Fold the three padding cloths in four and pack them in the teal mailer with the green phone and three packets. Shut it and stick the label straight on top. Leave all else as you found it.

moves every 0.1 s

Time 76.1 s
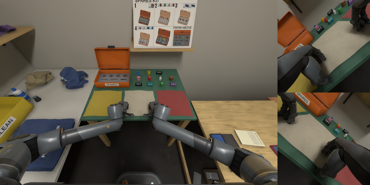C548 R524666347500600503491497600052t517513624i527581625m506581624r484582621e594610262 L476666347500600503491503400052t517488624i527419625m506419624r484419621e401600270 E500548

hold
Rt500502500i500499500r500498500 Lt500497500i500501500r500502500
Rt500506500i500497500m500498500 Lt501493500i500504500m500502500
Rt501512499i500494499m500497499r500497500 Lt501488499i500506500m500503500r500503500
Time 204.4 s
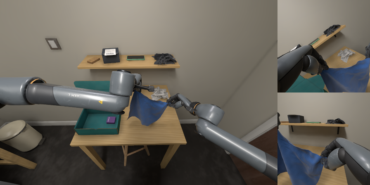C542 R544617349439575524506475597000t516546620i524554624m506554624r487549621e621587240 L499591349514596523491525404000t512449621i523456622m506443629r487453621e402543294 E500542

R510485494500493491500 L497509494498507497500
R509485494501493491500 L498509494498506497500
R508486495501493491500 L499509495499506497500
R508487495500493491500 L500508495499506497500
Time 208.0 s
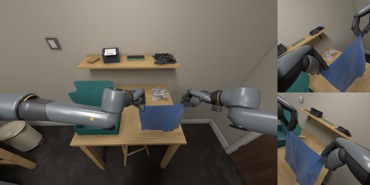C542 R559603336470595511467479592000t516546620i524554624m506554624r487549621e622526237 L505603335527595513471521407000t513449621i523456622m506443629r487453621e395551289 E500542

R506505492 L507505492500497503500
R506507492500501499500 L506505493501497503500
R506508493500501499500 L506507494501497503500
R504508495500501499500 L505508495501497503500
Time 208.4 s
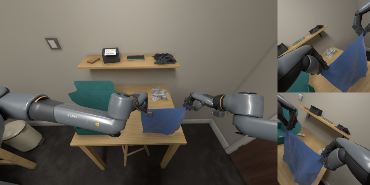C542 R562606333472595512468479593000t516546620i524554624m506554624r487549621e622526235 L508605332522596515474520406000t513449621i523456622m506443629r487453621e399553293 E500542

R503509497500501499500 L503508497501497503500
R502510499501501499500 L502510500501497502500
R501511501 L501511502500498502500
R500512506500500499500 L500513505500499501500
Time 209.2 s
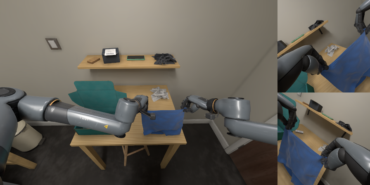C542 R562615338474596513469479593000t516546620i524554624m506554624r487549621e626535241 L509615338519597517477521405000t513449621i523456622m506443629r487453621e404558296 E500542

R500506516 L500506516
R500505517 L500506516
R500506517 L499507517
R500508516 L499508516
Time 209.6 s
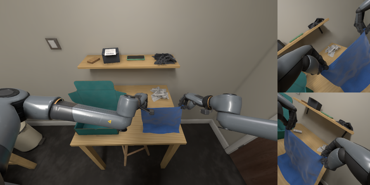C542 R562618346474596513469479593000t516546620i524554624m506554624r487549621e626541247 L508618345518597516477520405000t513449621i523456622m506443629r487453621e405560297 E500542

R501509516 L499508515
R501508515 L500509515
R500508515 L500510515
R500510514 L499510515
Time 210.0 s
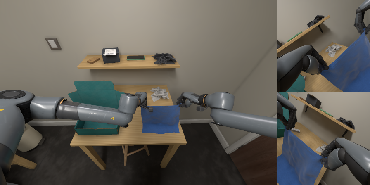C542 R562622352474596513469479593000t516546620i524554624m506554624r487549621e626546253 L508622352519597516477521405000t513449621i523456622m506443629r487453621e407562298 E500542

R500510515 L499510514e506503503
R500510515 L500510514e505501503
R500510514 L500510514
R501510513 L499510514
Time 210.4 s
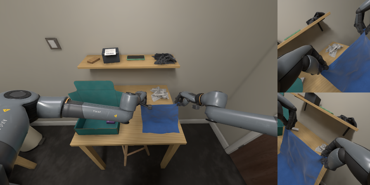C542 R562627358474596513469479593000t516546620i524554624m506554624r487549621e625551258 L508627358519597516477521405000t513449621i523456622m506443629r487453621e409563299 E500542

R500509513 L499510513
R500509513 L499510513
R500509513 L499510513
R500509513 L500509512
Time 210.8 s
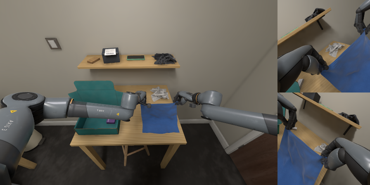C542 R562631364474596513469479593000t516546620i524554624m506554624r487549621e623555263 L508631364519597516477521405000t513449621i523456622m506443629r487453621e412566299 E500542

R500509513 L500509512
R500508512 L499509512
R501508511 L499509511
R500508510 L499508511
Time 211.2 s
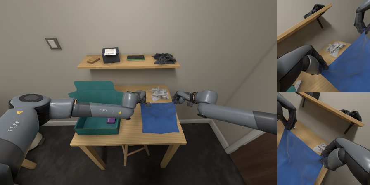C542 R562635369474596513469479593000t516546620i524554624m506554624r487549621e621558268 L508635369519597516477521405000t513449621i523456622m506443629r487453621e414568300 E500542

R500508510 L500508510
R501507510 L500507509e507501503
R500507509 L500507509
R500506508 L499506509
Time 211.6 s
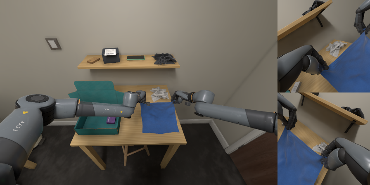C542 R562638373474596513469479593000t516546620i524554624m506554624r487549621e619561272 L508638373519597517477521405000t513449621i523456622m506443629r487453621e417570301 E500542

R500506508 L499507507
R500505508 L499506507
R500506506 L500505507
R501505506 L500504506
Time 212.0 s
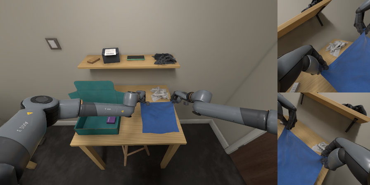C542 R562642377474596513469479593000t516546620i524554624m506554624r487549621e617562275 L508641377519597516477521405000t513449621i523456622m506443629r487453621e419572301 E500542

R500503505 L499504504
R500501503 L499503502
hold
L500499500
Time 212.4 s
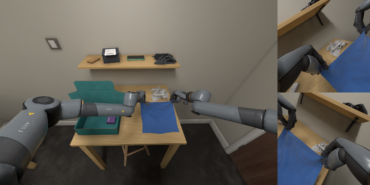C542 R562642378474596513469479593000t516546620i524554624m506554624r487549621e616562276 L508642377519597517477521405000t513449621i523456622m506443629r487453621e419572302 E500542

hold
R501500499
R500500496 L500500497
R500500494501500500500 L500500493501500500500
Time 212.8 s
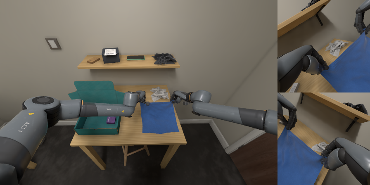C542 R562642377474596513469479593000t516546620i524554624m506554624r487549621e616563276 L508642377519597517477521405000t513449621i523456622m506443629r487453621e419572301 E500542

R500500492502501500500 L499500490
R501500490 L499500490501500500500
R501501489501501500500 L500500489502500500500
R500501489502501499500 L500501488
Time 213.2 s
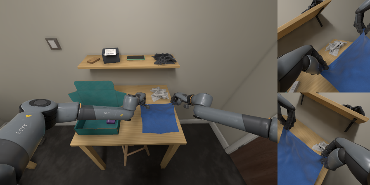C542 R562643373475595515470477593000t516546620i524554624m506554624r487549621e618567271 L508642372519596519477523405000t513449621i523456622m506443629r487453621e417574300 E500542

R500501487502501499500 L500502487501500500500e494501497
R501501487502501500500 L500501486502500499500e494502497
R501501486503500500500 L500502485
R501502485503500499500 L500503485502500500500
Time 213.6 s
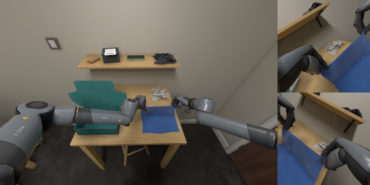C542 R562643367476595520471474592000t516546620i524554624m506554624r487549621e621571263 L509643366520596521477526406000t513449621i523456622m506443629r487453621e414575298 E500542

R501503484502500500500 L500503484502500500500
R501505484502500500500 L500504484502500499500
R501506484503501500500 L500506484503500499500
R500508484503500501500 L499508484503500500500
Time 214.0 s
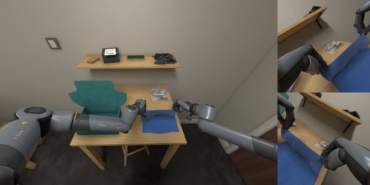C542 R563644361476594523471471591000t516546620i524554624m506554624r487549621e623577255 L509644360521595525478529407000t513449621i523456622m506443629r487453621e412579296 E500542

R501508484503500501500 L499508484502500500500e497507495
R501508484503500500500 L500509484502500499500e498507495
R501509484503501500500 L500509485503500499500
R500509485503501500500 L500510485504500500500
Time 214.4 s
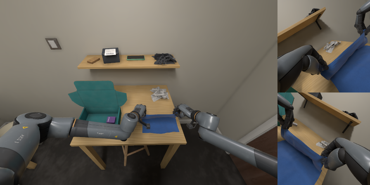C542 R563648354475593527472466590000t516546620i524554624m506554624r487549621e622584246 L509648353522593529478533408000t513449621i523456622m506443629r487453621e410583293 E500542

R501509485504501501500 L500510485504500500500
R501510486504501501500 L500510486504500499500
R501511487504501500500 L500510487504500499500
R501511488504501500500i499484493 L499511488503500499500
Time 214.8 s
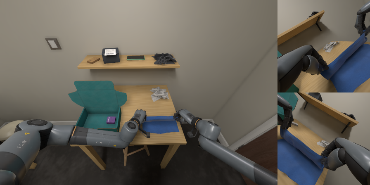C542 R563653348475591534474460588000t516546620i524554624m506554624r487549621e619593236 L509653347523591535478540411000t513449621i523456622m506443629r487453621e410589289 E500542

R502511488503501501500 L499511488503500499500e500508495
R502511489502500500500 L500511489
R501511491501500500500t504518491 L500511490501500500500
R501512491 L500511491
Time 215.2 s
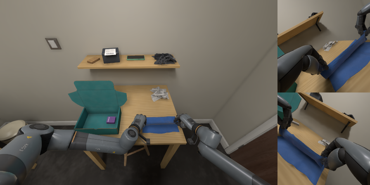C542 R563658343475590536474458587000t516546620i524554624m506553624r487549621e615599228 L509657342524590537479542412000t513449621i523456622m506443629r487453621e410592287 E500542

R501511492 L499511492
R501510493 L499511493
R501510494 L499510494
R501510495 L500510494
